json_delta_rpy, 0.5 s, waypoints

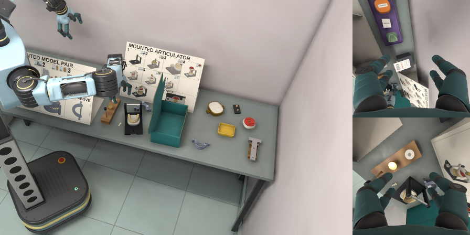R 482 -123 931, 2 -7 -100, 98 21 0, 72, tips 19 -45 131, 19 44 131, -19 44 131, -19 -44 131. L 394 191 1169, 29 18 -94, 79 50 35, 82, tips 19 49 131, 19 -49 131, -19 -49 131, -19 50 131. Base. Camera -5 -1205 2193, 40 50 -77, 83 -55 8

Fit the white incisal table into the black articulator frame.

{"right": {"position": {"x": -8.7, "y": 29.4, "z": -15.0}, "rotation": {"roll": -0.5, "pitch": -0.4, "yaw": 8.8}, "thumb": {"thumb_x": 0.0, "thumb_y": 0.2, "thumb_z": 0.0}, "index": {"index_x": 0.0, "index_y": 1.0, "index_z": -0.1}}, "left": {"position": {"x": -0.3, "y": -0.3, "z": 0.3}, "thumb": {"thumb_x": 0.0, "thumb_y": 0.7, "thumb_z": -0.2}, "index": {"index_x": 0.0, "index_y": -0.3, "index_z": 0.0}, "middle": {"middle_x": 0.0, "middle_y": -0.3, "middle_z": 0.0}, "ring": {"ring_x": 0.0, "ring_y": 0.3, "ring_z": 0.1}}, "base": {"forward": -0.1, "left": 0.1, "turn_left": 0.0}}
